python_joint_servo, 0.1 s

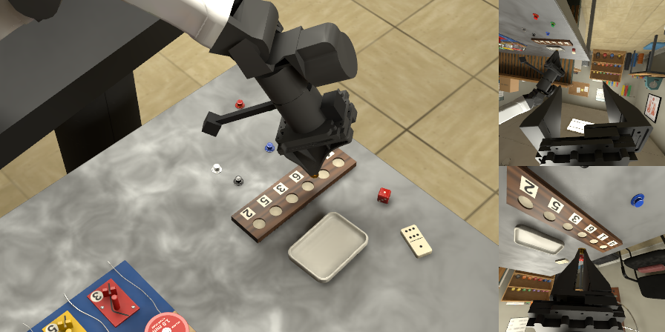R joints 30 48 67 35 91 1, 538 -29 52, 45 23 -86, -47 88 0, 8. L joints 18 -59 161 12 87 12, 295 206 169, 86 -33 -39, 26 94 -22, 75. Camera 956 -634 952, -42 47 -78, 76 65 -1
right.servo_j([0.520, 0.846, 1.163, 0.605, 1.588, 0.024])
right.gripper.move(0.008)
left.servo_j([0.309, -1.035, 2.807, 0.202, 1.518, 0.214])
left.gripper.move(0.075)

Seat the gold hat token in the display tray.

right.servo_j([0.552, 0.917, 1.065, 0.636, 1.585, 0.019])
right.gripper.move(0.004)
